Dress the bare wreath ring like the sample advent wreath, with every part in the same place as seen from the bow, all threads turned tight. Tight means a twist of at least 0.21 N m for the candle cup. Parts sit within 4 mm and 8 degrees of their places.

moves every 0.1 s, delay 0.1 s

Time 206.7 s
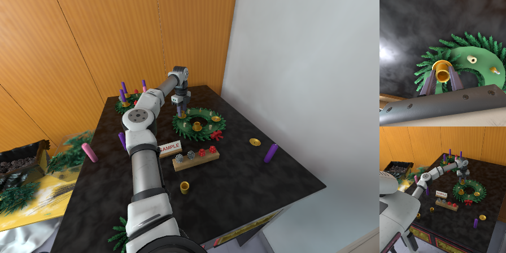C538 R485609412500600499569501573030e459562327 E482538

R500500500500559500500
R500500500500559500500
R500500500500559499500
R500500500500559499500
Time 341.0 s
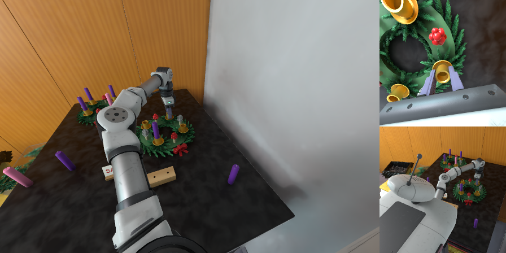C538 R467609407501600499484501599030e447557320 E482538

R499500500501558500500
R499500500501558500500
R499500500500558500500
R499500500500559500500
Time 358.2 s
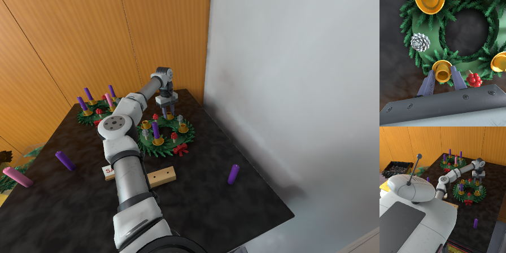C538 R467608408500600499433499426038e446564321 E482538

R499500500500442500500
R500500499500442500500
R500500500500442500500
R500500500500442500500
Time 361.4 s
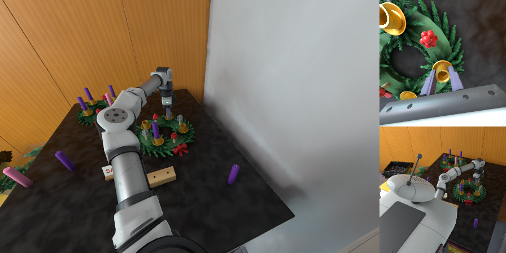C538 R467608407500600499507501600029e447558320 E482538

R500500500501559500500
R500500500501559500500
R500500500501559500500
R500500500501559500500
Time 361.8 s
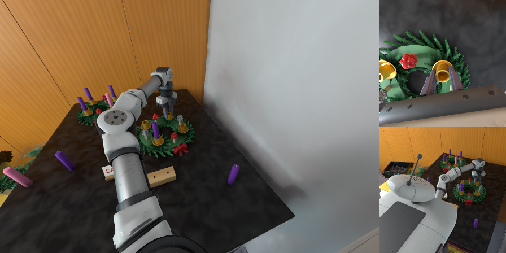C538 R467608407500600499572501570029e447559320 E482538

R500500500500559499500
R500500500500559499500
R500500500500559499500
R500500500501559499500
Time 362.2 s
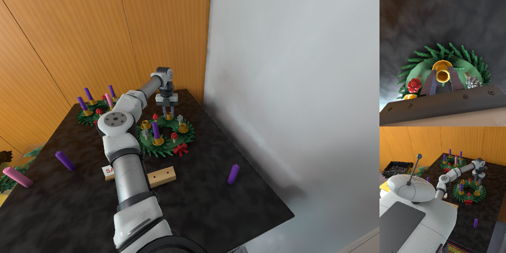C538 R467609407500600499598500483029e446561321 E482538

R500500500501559499500
R500500500500559499500
R500500500500559500500
R500500500500559500500
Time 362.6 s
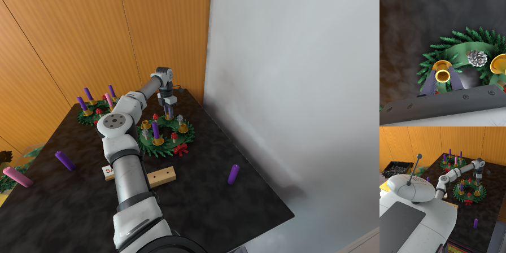C538 R467609407500600499562499422029e446562321 E482538

R499500500500560500500
R500500500500560500500
R500500500500558500500
R501500500500548500500
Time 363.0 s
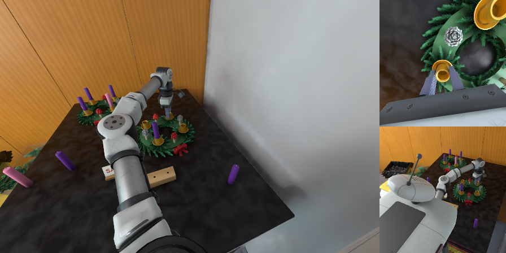C538 R466608407500600499474499404031e446563321 E482538

R500500500500537500500
R500500500500532500500
R500500499500531500500
R500500499500530500500
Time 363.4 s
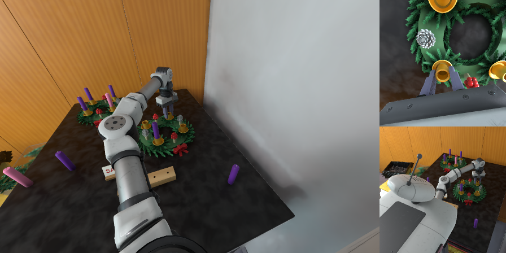C538 R467608408500600499432499426031e446564321 E482538

R500500500500530500500
R499500500500530500500
R500500500500528500500
R500500500500518500500
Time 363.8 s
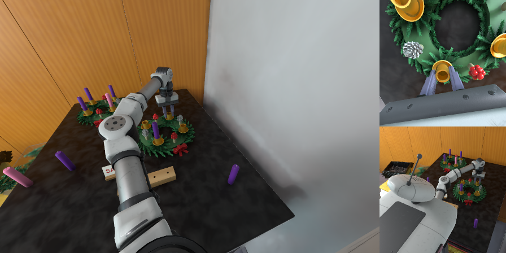C538 R467608407500600499406500465031e446564321 E482538

hold
hold
R499500500500501500510
hold
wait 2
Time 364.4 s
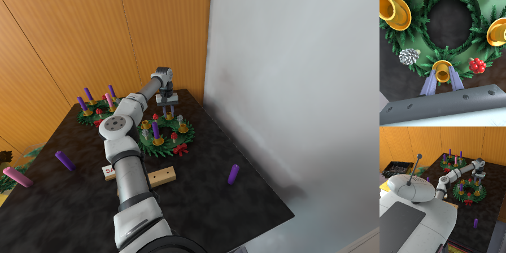C538 R467608407500600499403500476030e446564321 E482538

hold
hold
hold
hold
R500486499
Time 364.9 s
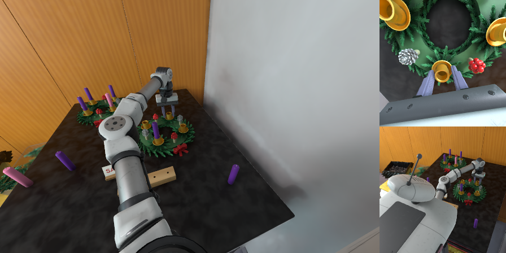C538 R466609407500600499403500476040e446564321 E482538

R497472497500499500500
R487464488500491500500
R475467478500483500500
R464476469500477500500
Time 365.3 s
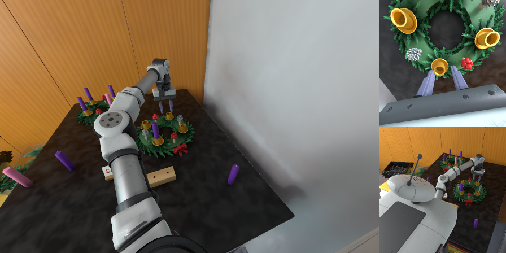C538 R463598404500600499405500468040e445560320 E482538

R460486465500475500500
R457493462500473500500
R457495462500472500500
R457496462500472500500
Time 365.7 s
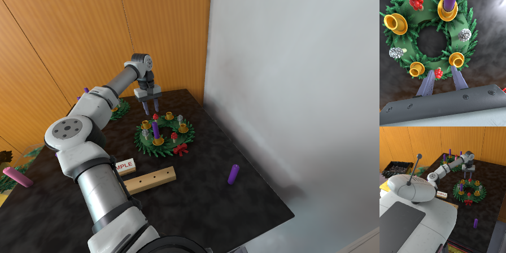C538 R446592390500600500423500436040e430555306 E482538

R457496462499473500500
R457496462499473499500
R457496463500473500500
R457497463500473500500
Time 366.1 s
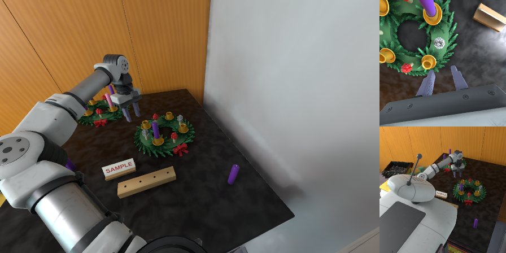C538 R428590374501600500453500411040e418554290 E482538

R457496462499472500500
R457496462499472500500
R457496462500473500500
R457496462500473500500
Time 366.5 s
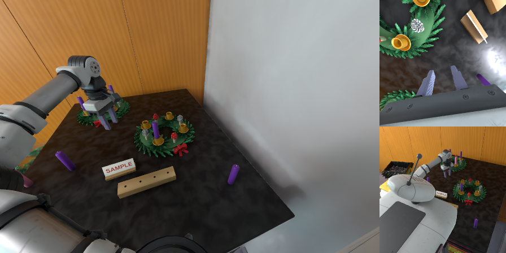C538 R411589359500600499492499400040e410552274 E482538

R457496463500473500500
R457496463499473500500
R457496462499473500500
R457497462500475500500
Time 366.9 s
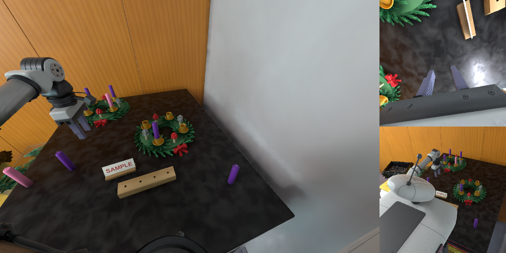C538 R393587343501600499530499405040e407551259 E482538

R459500464500478501500
R467505472500480501500
R478509481500483500500
R489508490500490500500
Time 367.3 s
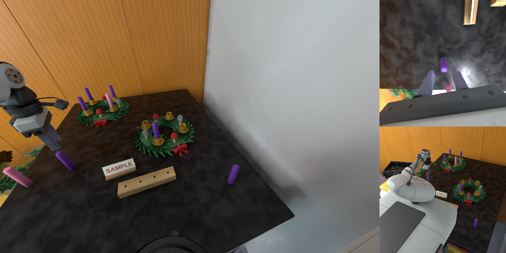C538 R378588330500600500558500419040e406551248 E482538

hold
hold
hold
hold
R500509501
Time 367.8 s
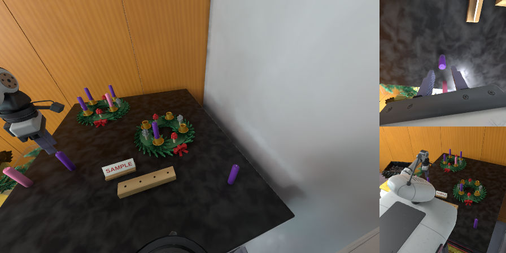C538 R376589328500600500563500422040e406551246 E482538

R500518502500499499500
R499525501
R499527500
R500525500
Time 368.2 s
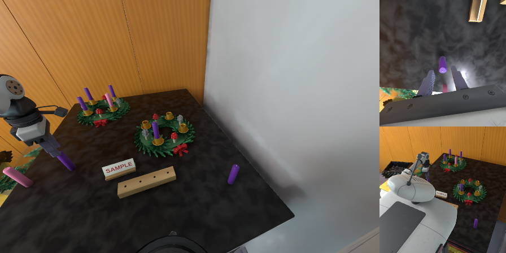C538 R376597329501600499564499423040e404556245 E482538

R500520500
R500512500
hold
hold
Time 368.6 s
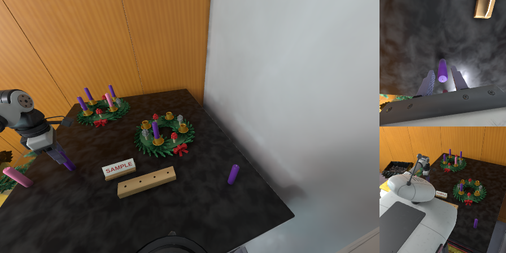C538 R376604329501600499563499423040e403558244 E482538

R500499500500500500478
hold
hold
hold
hold
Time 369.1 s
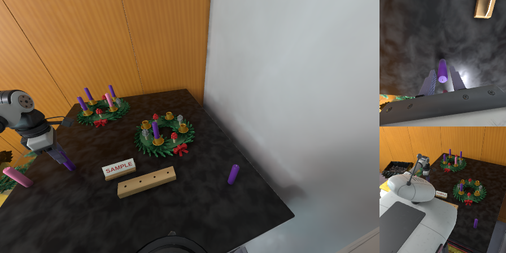C538 R376604329501600499563499423027e403558244 E482538

hold
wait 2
R501486501
R504472504
R514463513500496500500
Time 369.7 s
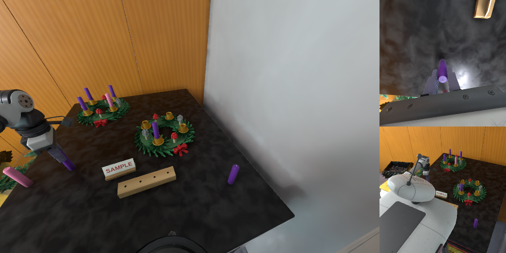C538 R376602329501600499563499423021e404557244 E482538

R524465522500491500500
R534473531500487500500
R539483536500485500500
R542490539500485500500
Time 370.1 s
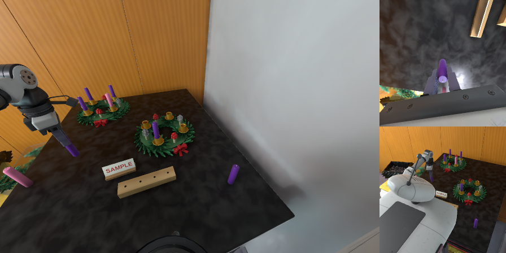C538 R385588337501600500572499430021e406550252 E482538

R542493539500485500500
R542494539500485500500
R542493539500485500500
R542493539500485499500
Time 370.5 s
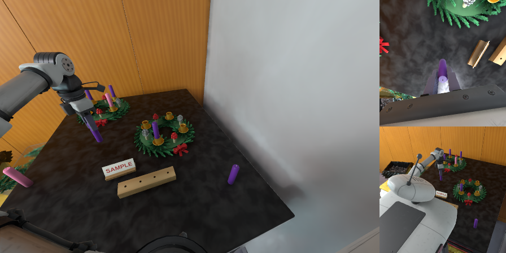C538 R402585353501600499585499447021e411546266 E482538

R542493539501484499500
R542493539501484500500
R543493539500485500500
R542495539500487500500
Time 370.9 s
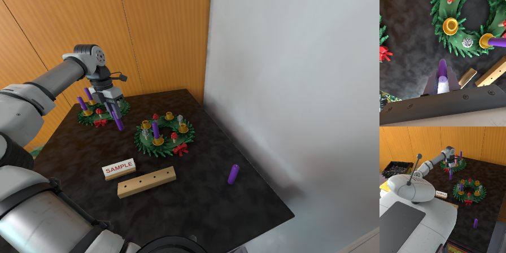C538 R421581371501600499595499470021e420543286 E482538

R540497537501488500500
R532503530501489500500
R523507521500490500500
R511507510500494500500
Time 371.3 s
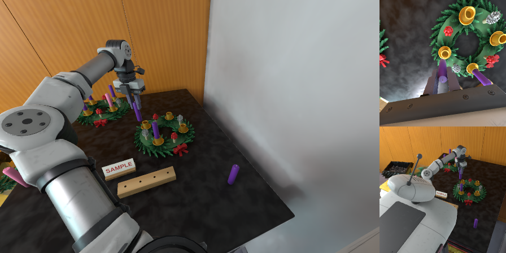C538 R435581384501600500599499485021e428542296 E482538

hold
hold
R500499500
hold
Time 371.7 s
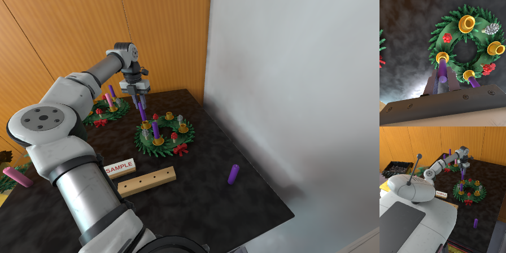C538 R438583386501600499600499490021e429543299 E482538

R500501500
R500505499
R500509499
R500511500
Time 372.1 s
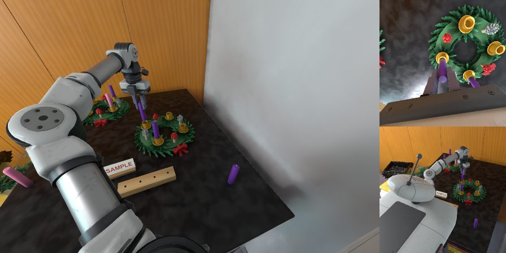C538 R438584386501600500600499490021e429544298 E482538

R499511500
R499510500
R499510500
R500510500
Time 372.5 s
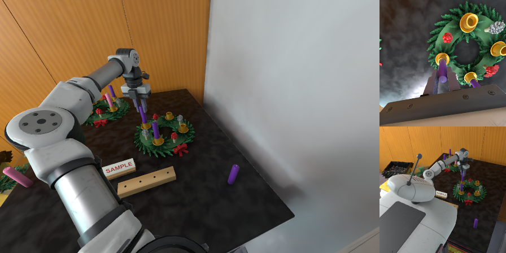C538 R438588386501600500600499490021e428545298 E482538

R500509500
R500505500
hold
hold
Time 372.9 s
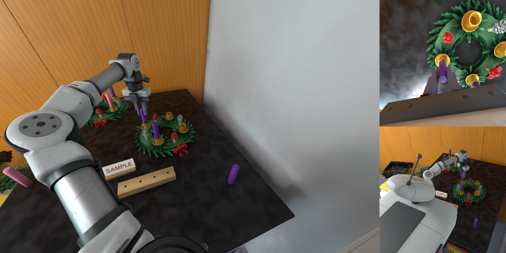C538 R438591386501600500600499490021e427547298 E482538

R500500500500500500511
hold
hold
hold
hold
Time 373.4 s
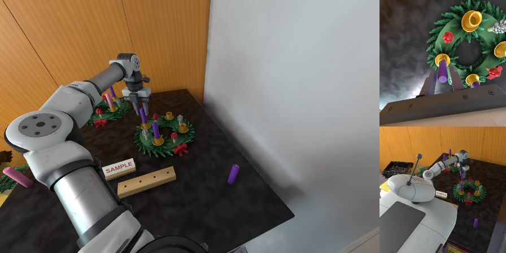C538 R438591386501600500600499490032e427547298 E482538

hold
hold
hold
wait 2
R500488500
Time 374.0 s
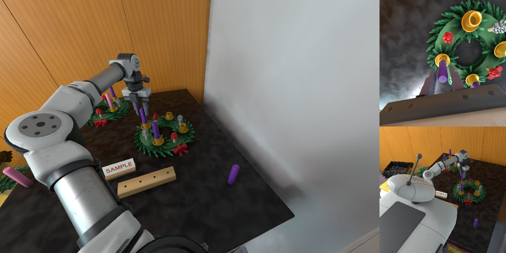C538 R438591386501600500600499490032e427547298 E482538

R498475498500500500510
R490466491
R478467481
R467477473
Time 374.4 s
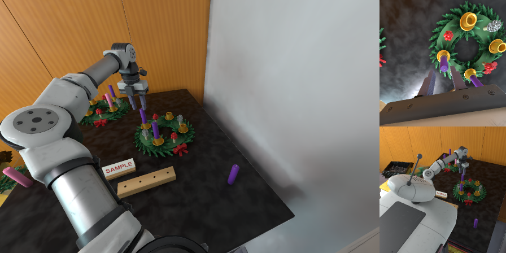C538 R435581384501600500600499490042e428543297 E482538

R461488468499501500500
R458496466
R458499466500501501500
R458500465500501501500
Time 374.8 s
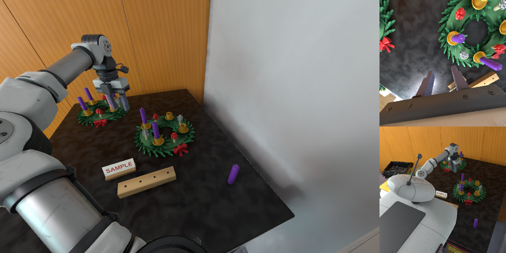C538 R419576371501600499599499489042e422540286 E482538

R458500465500501500500
R458500465
R458501466499501500500
R458500466
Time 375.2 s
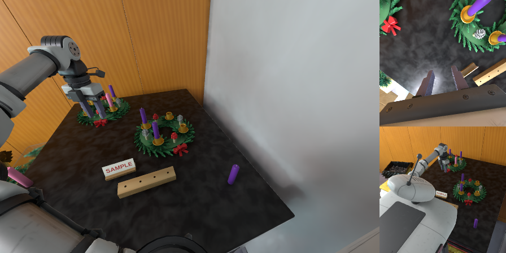C538 R400576355501600499599499488042e414541269 E482538

R458500466500501500500
R458500465500501500500
R458500465
R458500465499501500500
